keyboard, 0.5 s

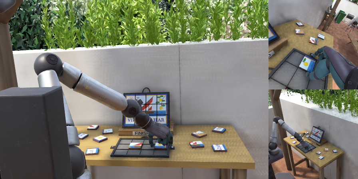R 92 473 1074, 5 95 31, 99 -2 -11, 43, tips 16 7 125, 15 87 126, 6 43 73, -10 41 62, -22 40 56. Base. Camera 500, -1 20 98, 100 6 0

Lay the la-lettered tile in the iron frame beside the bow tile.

> a64 r30 w33 k2 q11 l6 middle 0 0 1 ring 0 0 4 little 0 1 2
